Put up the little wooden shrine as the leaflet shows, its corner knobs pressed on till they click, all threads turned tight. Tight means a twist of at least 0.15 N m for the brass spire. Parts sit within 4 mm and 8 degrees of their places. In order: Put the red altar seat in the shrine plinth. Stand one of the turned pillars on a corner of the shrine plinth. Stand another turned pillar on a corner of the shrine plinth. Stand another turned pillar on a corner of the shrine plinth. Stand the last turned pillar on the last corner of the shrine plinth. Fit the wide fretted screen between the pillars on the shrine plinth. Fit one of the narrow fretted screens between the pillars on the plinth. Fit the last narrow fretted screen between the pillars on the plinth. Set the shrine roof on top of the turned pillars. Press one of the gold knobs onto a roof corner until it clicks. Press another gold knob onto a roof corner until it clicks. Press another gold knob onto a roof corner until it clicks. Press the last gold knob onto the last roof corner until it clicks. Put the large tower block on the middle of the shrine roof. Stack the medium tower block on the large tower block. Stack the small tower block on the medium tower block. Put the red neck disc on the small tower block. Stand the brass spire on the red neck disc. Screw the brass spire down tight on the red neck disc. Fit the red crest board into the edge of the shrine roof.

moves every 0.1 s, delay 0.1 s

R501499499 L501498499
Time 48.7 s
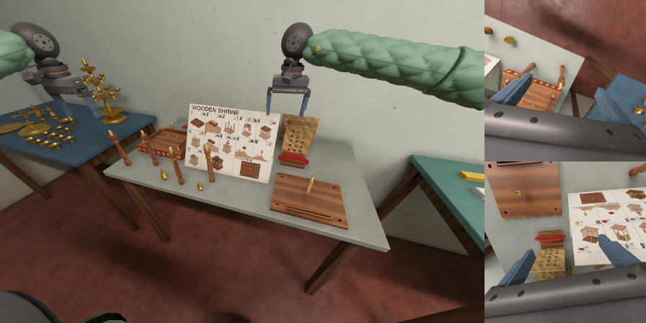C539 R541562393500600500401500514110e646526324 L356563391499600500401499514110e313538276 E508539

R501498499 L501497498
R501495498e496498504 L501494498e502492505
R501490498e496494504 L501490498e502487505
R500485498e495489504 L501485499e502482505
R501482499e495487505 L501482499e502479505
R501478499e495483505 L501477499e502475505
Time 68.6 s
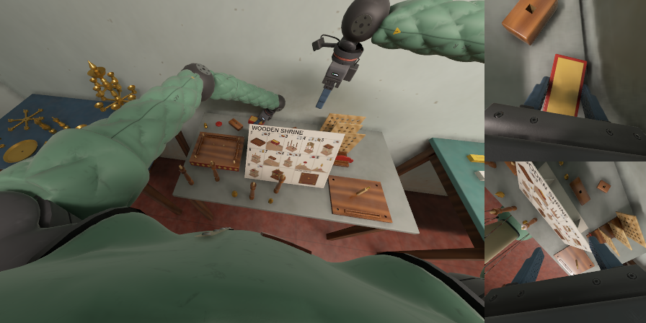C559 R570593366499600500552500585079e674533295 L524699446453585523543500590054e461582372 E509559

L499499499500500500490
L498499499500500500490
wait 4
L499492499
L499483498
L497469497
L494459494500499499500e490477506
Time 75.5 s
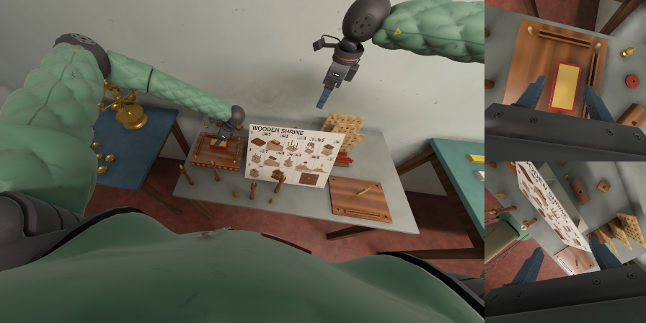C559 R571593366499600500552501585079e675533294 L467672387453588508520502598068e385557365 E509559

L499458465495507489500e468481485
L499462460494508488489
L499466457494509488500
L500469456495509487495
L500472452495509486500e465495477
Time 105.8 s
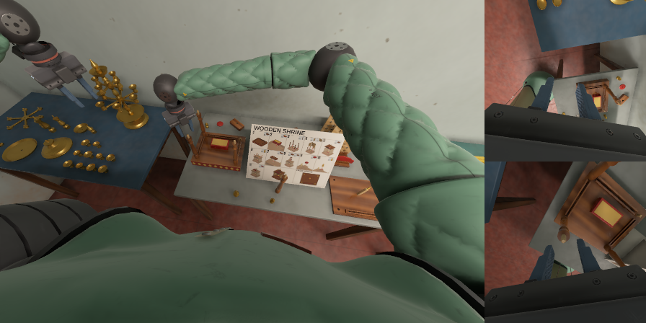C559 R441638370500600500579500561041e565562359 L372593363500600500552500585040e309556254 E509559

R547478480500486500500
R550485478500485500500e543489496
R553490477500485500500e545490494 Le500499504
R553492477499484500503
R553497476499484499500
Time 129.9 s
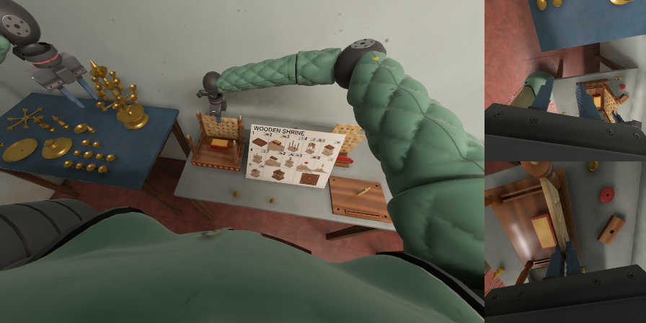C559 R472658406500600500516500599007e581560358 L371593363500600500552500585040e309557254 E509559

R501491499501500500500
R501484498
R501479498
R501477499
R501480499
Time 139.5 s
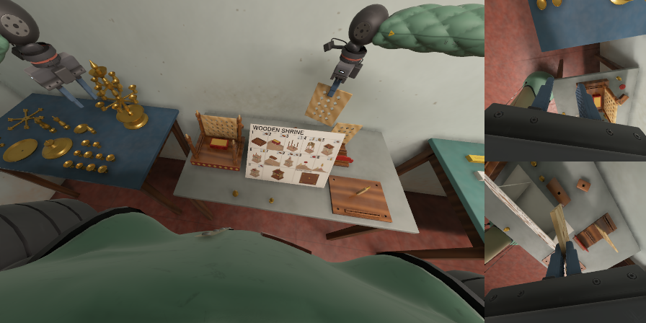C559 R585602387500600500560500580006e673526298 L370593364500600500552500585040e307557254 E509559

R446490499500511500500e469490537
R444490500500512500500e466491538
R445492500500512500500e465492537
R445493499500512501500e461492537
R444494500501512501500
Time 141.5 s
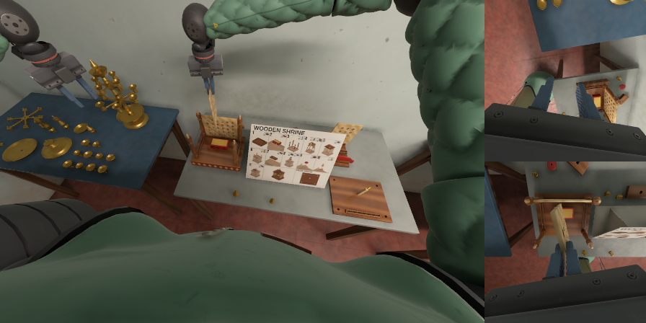C559 R468604389500600499600500505006e586518354 L371593363500600500552500585040e309557254 E509559

R456528500501511500500
R462536499500509500500
R475544499500507501500
R487550499501505501500
R497554499501503501500
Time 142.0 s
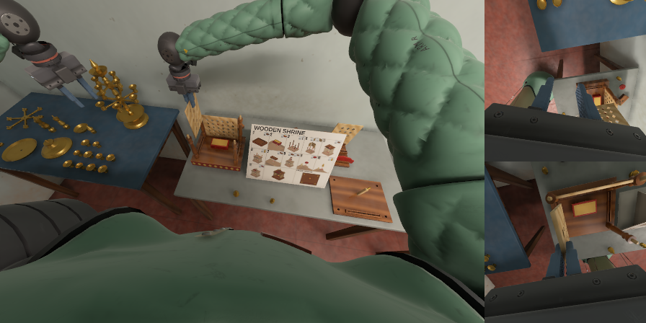C559 R447622390501600499599499487006e564529358 L372593363500600500552500585040e309557254 E509559

R501555498
R502549499
R501540499
R501529498
R500517498
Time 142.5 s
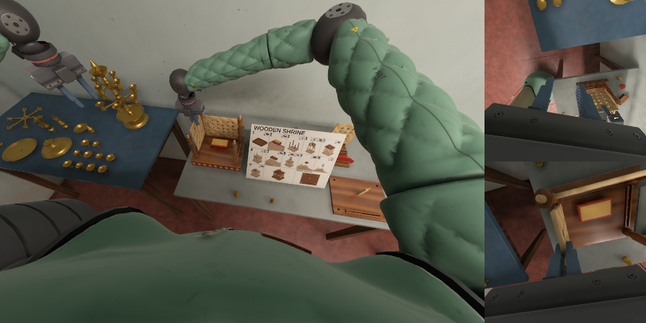C559 R445651390500600500599500484006e559547359 L371593363500600500552500585040e309557254 E509559

R501506499
hold
hold
hold
hold
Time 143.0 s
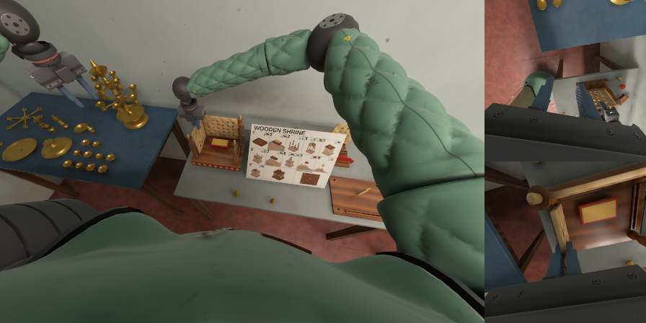C559 R445654390500600500599500484006e559548359 L372593363500600500552500585040e309557254 E509559

hold
R501498498
R501497498
R501497498e491502500
hold
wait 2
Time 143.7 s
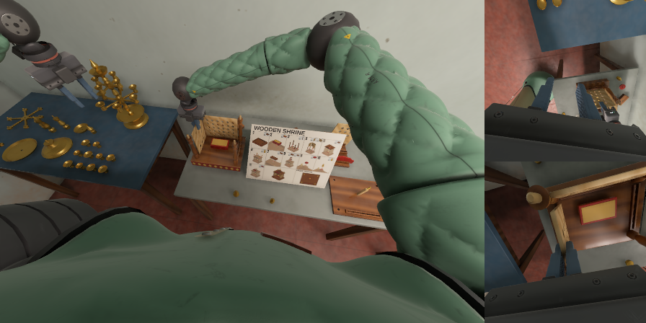C559 R445654390500600500599500485006e558547359 L372593363500600500552500585040e309557254 E509559

R500498499
R498499500
R496499500
R495499500
R496499500
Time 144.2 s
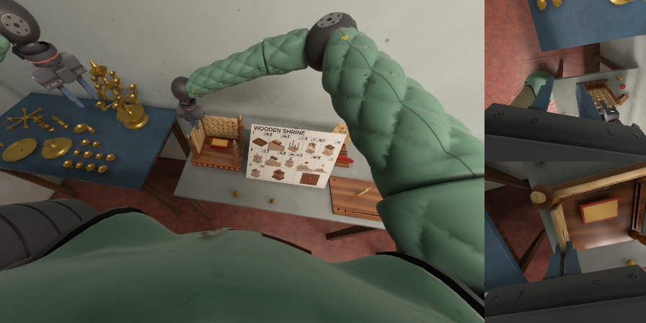C559 R444654390500600500599500484006e557547359 L371593363500600500552500585040e309557254 E509559

R496499500
R497500500
R499502499
R500503499
R501504499
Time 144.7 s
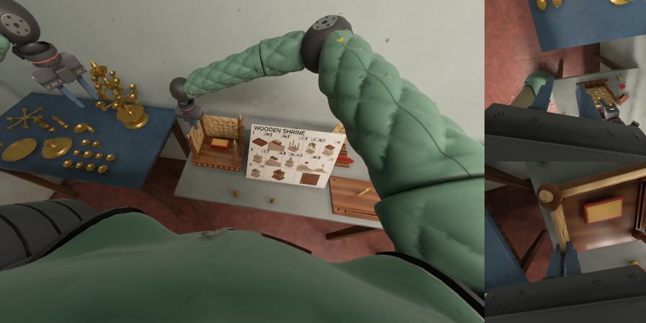C559 R442656391500600500599500484006e555549359 L372593363500600500552500585040e309557254 E509559

R501504499
R501504498
R501502498
R501500499
hold
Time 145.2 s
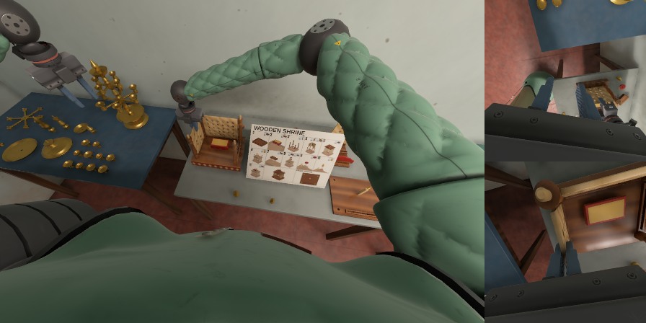C559 R442658391500600500599500484006e554550359 L372593363500600500552500585040e309557254 E509559

hold
R501500499500500500510
R501500499500500500504
R501499499
R501496499
R501491499
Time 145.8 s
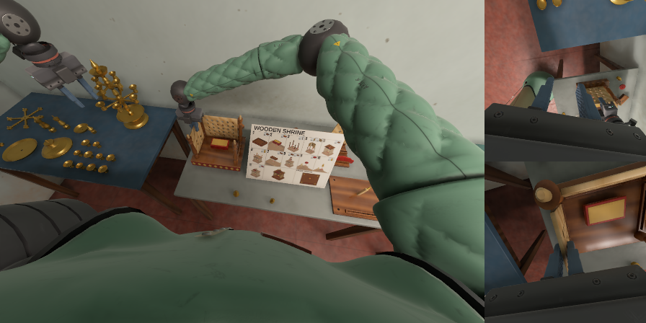C559 R442658391500600500599500484009e554550359 L372593363500600500552500585040e309556254 E509559

R501484499
R501479498
R501477498
R501480498
R501485499
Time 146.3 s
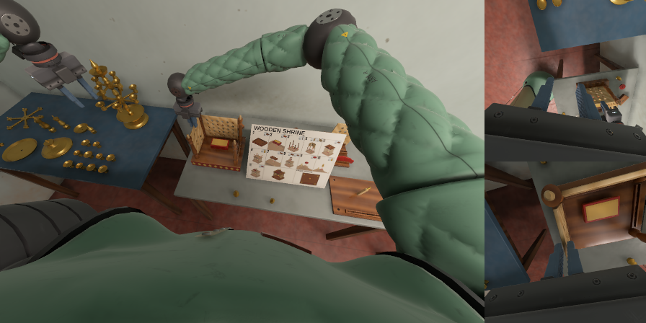C559 R442650391500600500599500485009e556546359 L372593363500600500552500585040e309557254 E509559

R501490500
hold
hold
hold
R502491498
R505484498500499500500
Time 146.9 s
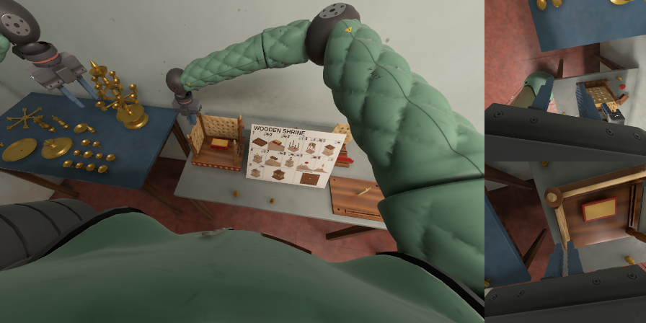C559 R442647391500600500599500484009e557543359 L372593363500600500552500585040e309557254 E509559

R519477499500495500500
R534477500500492500500
R548478502500490500500
R555484502500488500500
R558488502500488500500
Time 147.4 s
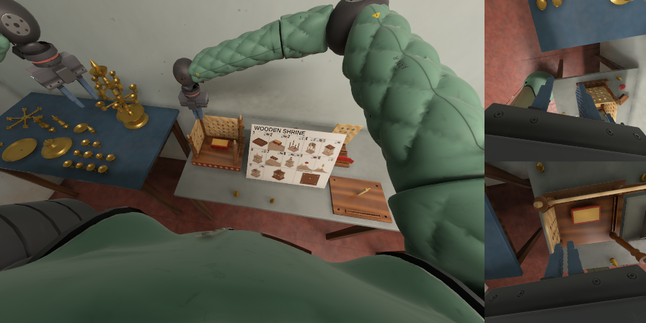C559 R457637391500600500600500497009e575535358 L372593363500600500552500585040e309557254 E509559

R557490501500488500500e543494494
R557492502500488500500e544495492
R556493502500487499505e542498491
R558495502500487499500e544501489
R558496501500488500500e541500488
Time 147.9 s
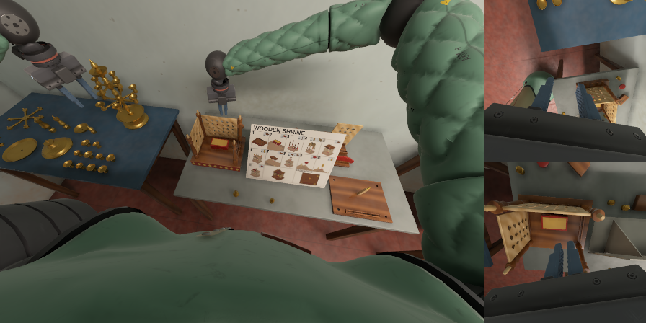C559 R483633393500600500599500517009e596531354 L371593363500600500552500585040e309557254 E509559

R560497501499488500500
R557497501499488500500
R557498502500488500500
R557498502500488500505
R559499502500487499500e536500481
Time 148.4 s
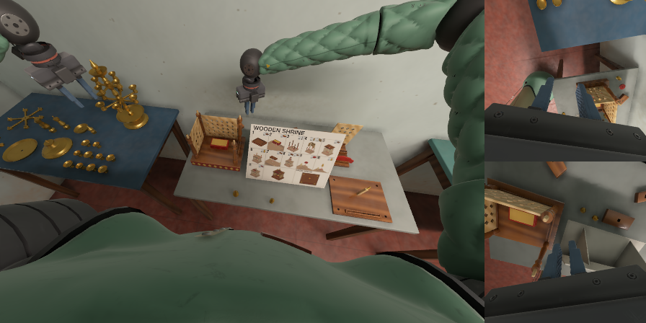C559 R516632394499600500591500541019e626530342 L371593363500600500552500585040e308557254 E509559

R557499501500488499500
R556499502500488500500
R558501501500488500505
R559502502500488500500e531505478
R558501502500488500500e528503478
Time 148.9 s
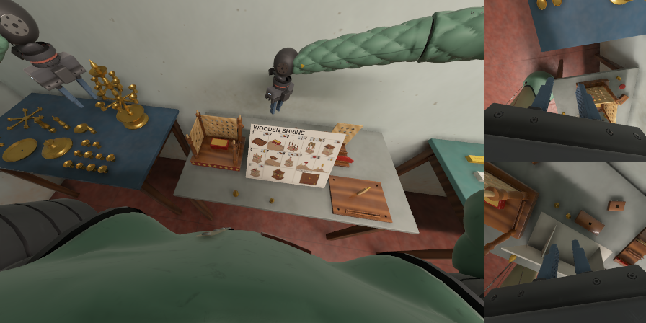C559 R546632396500600500580500560024e647530329 L370593363500600500552500585040e308557254 E509559

R557501502500488500500
R557502501500487500504
R556503501500488500500
R558504502500488500500e522505478
R558504502500488499500
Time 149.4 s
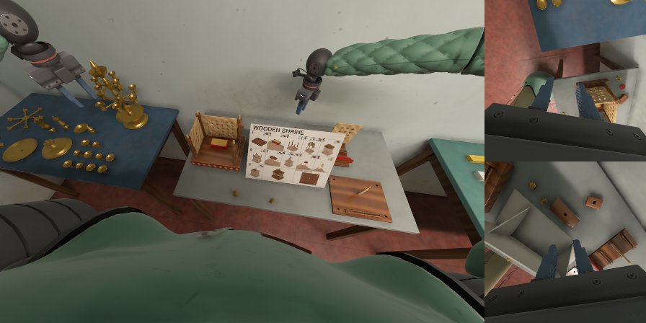C559 R576634398500600500564501577028e663532314 L370593363500600500552500585040e308557254 E509559

R556504502501488499500
R557505501501488500500
R558506501500487500503e516509481
R557507502500487500500e513506483
R557508502500488500500
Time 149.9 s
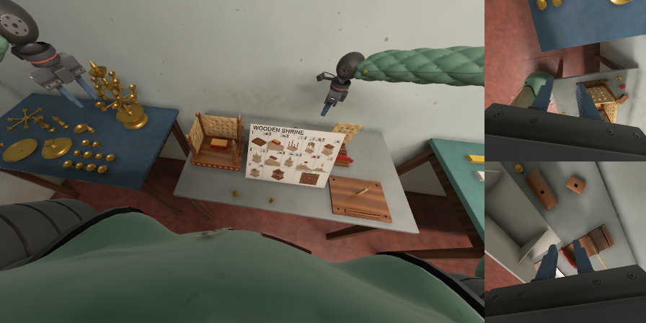C559 R602637399500600500547500588028e672535303 L370593364500600500552500585040e307557254 E509559

R556510501500488500500
R556511502500488500500
R556514502500488499500e507512490
R552517501501489499500e504511495
R543522501501490500500e501512500
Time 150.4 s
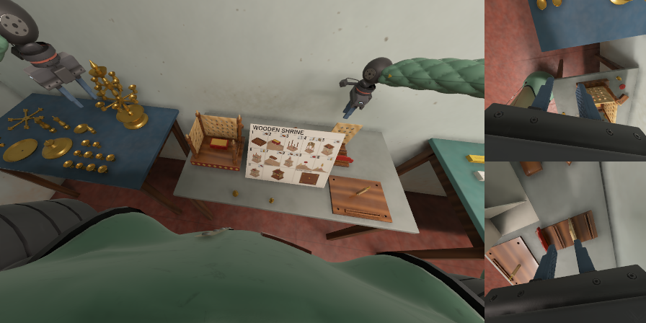C559 R631643401500600500527500596031e678540293 L370593364500600500552500585040e307557254 E509559

R529523500500492500500
R515520500
R505515499
R500507499501500500500
hold
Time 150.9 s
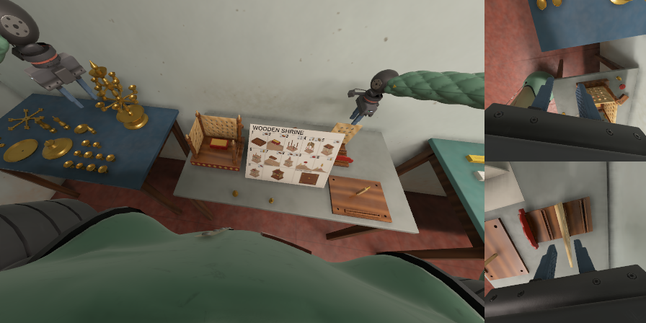C559 R644654401500600500516500599031e679545291 L369593364500600500552500585040e307557254 E509559

hold
R501504499
R501511499
R501519499
R501523500
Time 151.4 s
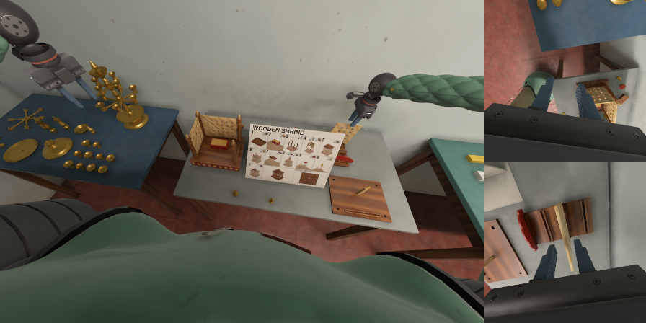C559 R644658401500600500516500599031e679547293 L370593364500600500552500585040e307557254 E509559

R500520499
R500512499
hold
R501501498
hold
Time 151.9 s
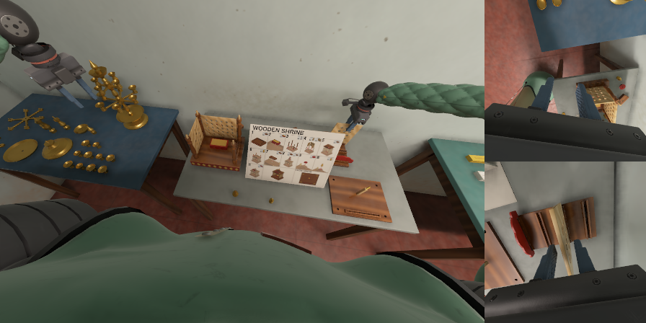C559 R644666401500600500516500599031e678551294 L369593364500600500552500585040e307557254 E509559

R501499499500500500469
hold
hold
hold
hold
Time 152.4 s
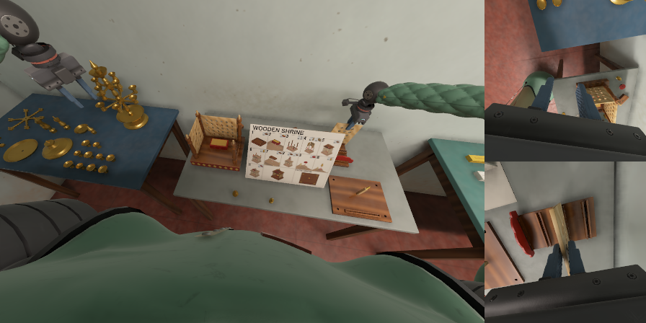C559 R644666401500600500516500599006e678551294 L370593364500600500552500585040e307557254 E509559

hold
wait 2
R501492499
R500482499e498493504
R499466499500498500500e500485500 Le500496507
R498454498500496500500e502483496
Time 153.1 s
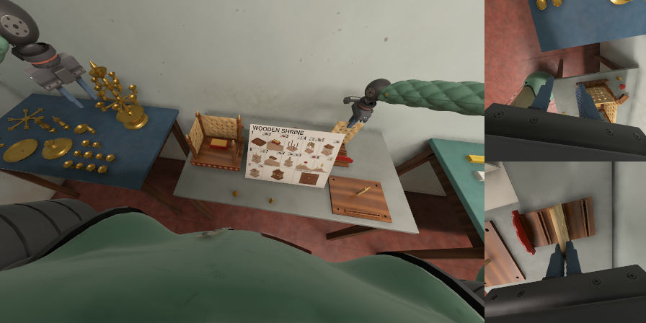C559 R644662401500600500515500599006e678549293 L369593364500600500552500585040e307557254 E509559

R494446497500494500500e502480495
R489444497500492500500
R482445497500491500500
R476448496500489500500
R470452495500488500500e495482506
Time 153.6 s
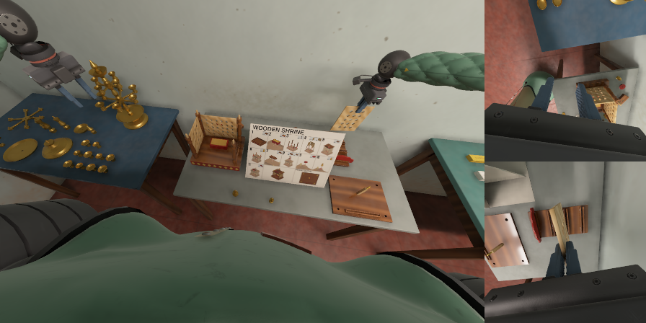C559 R638633401500600501502499600006e681537288 L369592364500600500552500585040e307557254 E509559

R466456494499488500500e493482509
R461458494499487500500e491483512
R458462493500486500500e491485512
R455466493500486501500e489486515
R452469492500486501500e487487518
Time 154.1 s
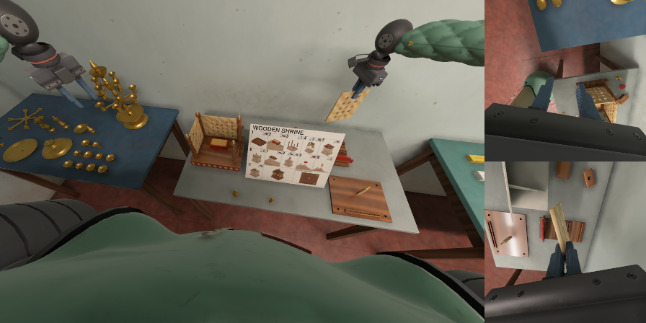C559 R616611398500600500476500597006e678527290 L370593364500600500552500585040e307557254 E509559

R450473492500485500500e485488521
R449475491500485500500e483488523
R448479491500485500500e481489525
R448481492500485501500e479490527
R448483492500485501500e477489528
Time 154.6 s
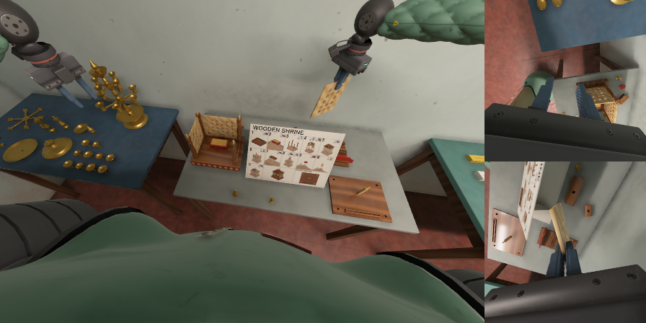C559 R588599394500600500450500587006e671520300 L370593364500600500552500585040e307557254 E509559

R447485491500485501500
R445487490500484500500
R445490491500484500500
R446492491500485500500e470495532
R445494491500485501500e466493533
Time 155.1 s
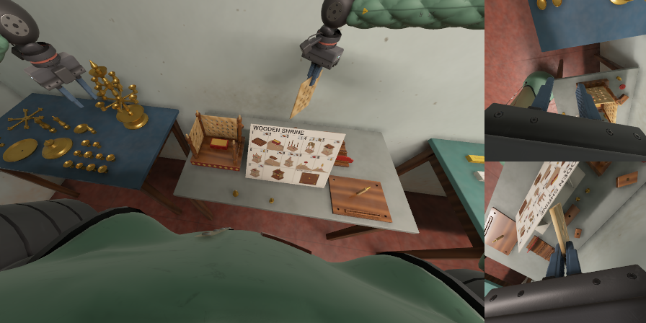C559 R563594391500600500430500572006e661516310 L370593364500600500552500585040e308557254 E509559

R445494491500484501500e464495533
R446496491500484500500e463499533
R445500490500484500500e461502534
R445502491500485501500e459502533
R444504491500485501500e456503533
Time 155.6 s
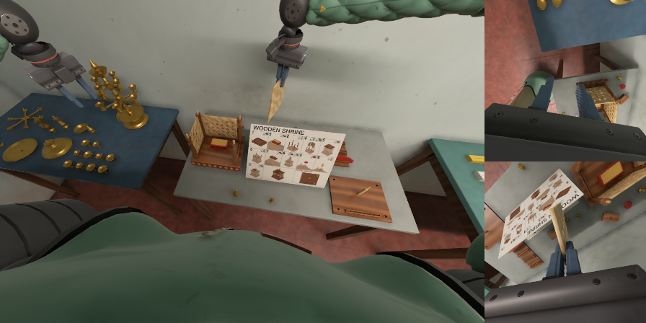C559 R530593386500600500411500546006e641513328 L370593364500600500552500585040e308557254 E509559

R445507491500485500500e455506532
R447512491500485500500e455510531
R449518491500485501500e456514529
R459524493500486501500
R469531494500489501500
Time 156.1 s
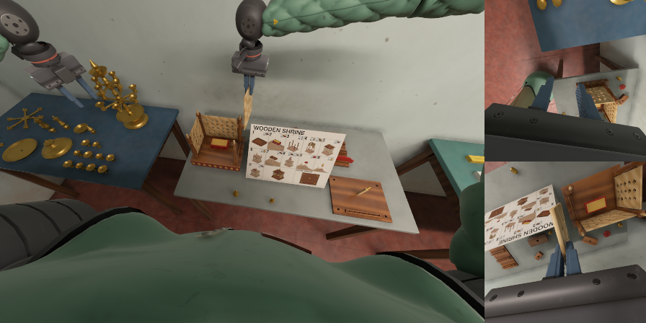C559 R504601382500600500402500521006e621516342 L371593363500600500552500585040e309556254 E509559

R484540496501494500500
R496548497501498500500e485529513
R502552498e488532511
R502554499e490535510
R501555499e487535510
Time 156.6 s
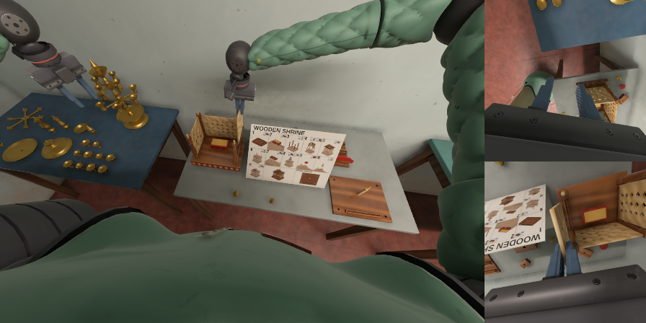C559 R499627382500600500401500516006e615531348 L371593363500600500552500585040e308556254 E509559

R500553499e487534509
R500548498e489531507
R501541498
R501528499
R502515499
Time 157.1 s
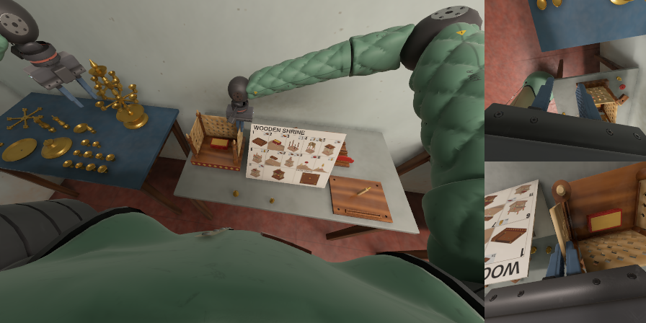C559 R499651382500600500401500516006e611544350 L371593363500600500552500585040e309556254 E509559

R502507498
R501501498
hold
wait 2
R499498499
R497498499
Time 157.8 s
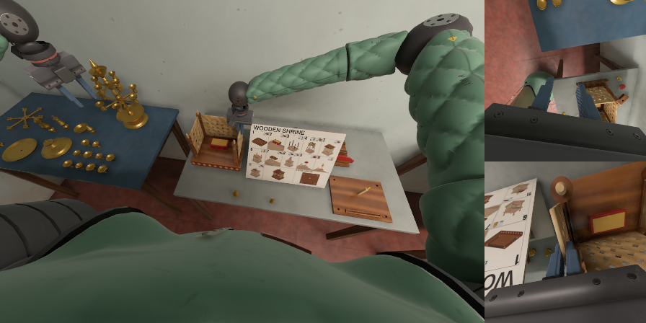C559 R499653382500600500401500516006e611546351 L371593363500600500552500585040e308556254 E509559

R496499499
R496499499
R496499499
R497499499
R497499499
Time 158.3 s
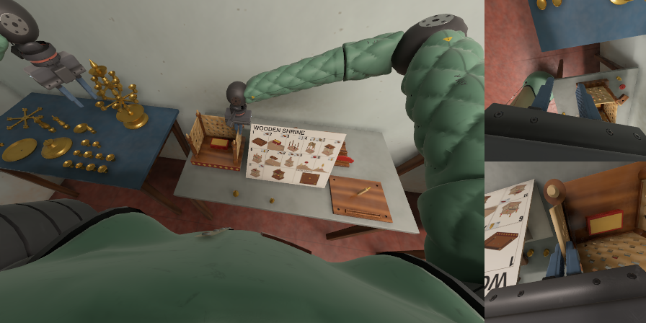C559 R497653382500600500401500516006e609546351 L371593363500600500552500585040e308556254 E509559

R497499499
R498501499
R500503499
R501504499
R501504498
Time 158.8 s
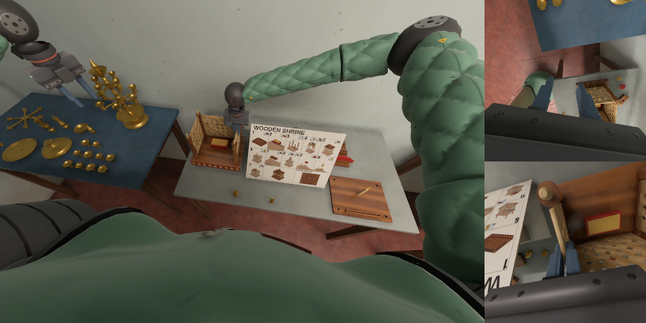C559 R496655382500600500401500516006e608547352 L371593363500600500552500585040e308556254 E509559

R501504498
R501504499
R501502499
hold
hold
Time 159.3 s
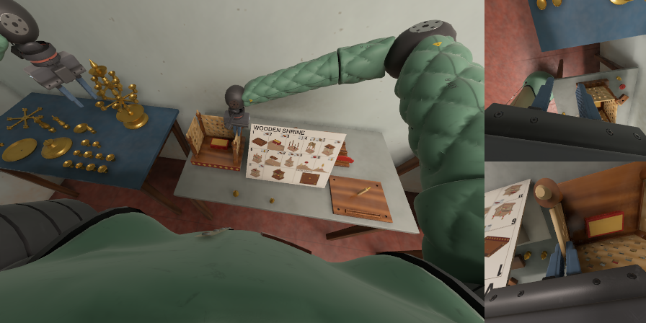C559 R496657382500600500401500516006e607549352 L371593363500600500552500585040e308556254 E509559

hold
R501498499500500500510
R501498499500500500504
R500497499
R500494499
R501488498
R501481498
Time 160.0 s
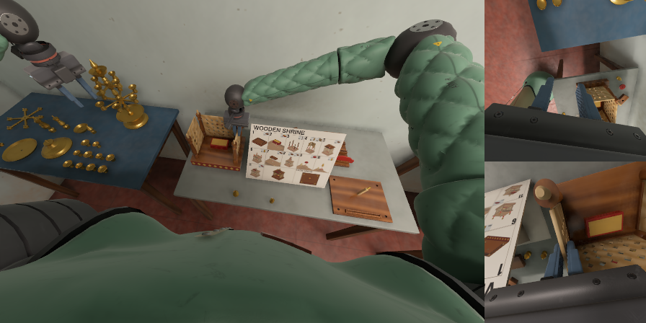C559 R496656382500600500401500516009e607548352 L371593363500600500552500585040e308556254 E509559

R501478499
R501478499
R501483499e496492501
R501488499
R500493498
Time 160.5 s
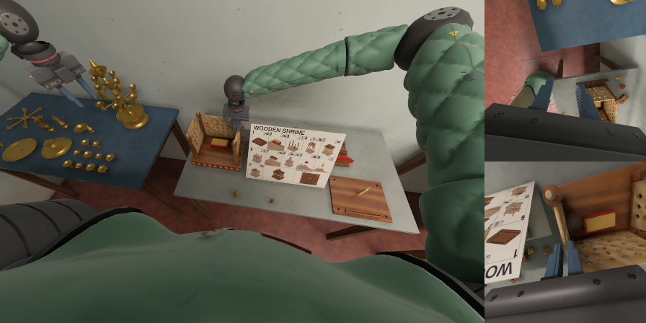C559 R496646382500600500401500516009e609541351 L371592363500600500552500585040e308557254 E509559

hold
hold
hold
R501492499
R498484499
R487475501
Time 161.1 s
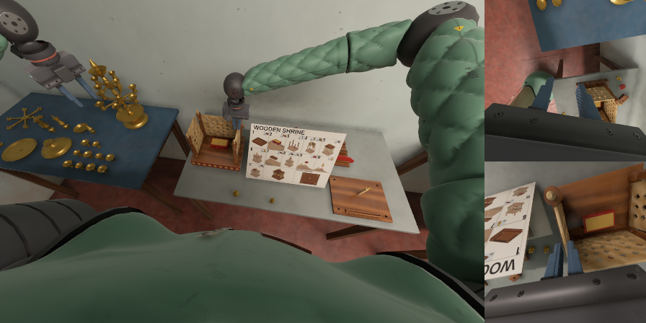C559 R496645382500600500401500516009e609541351 L371592363500600500552500585040e308556254 E509559

R475472503500500500510
R462475505
R453481507500500500521e453497513
R448488507
R447492508500500500515
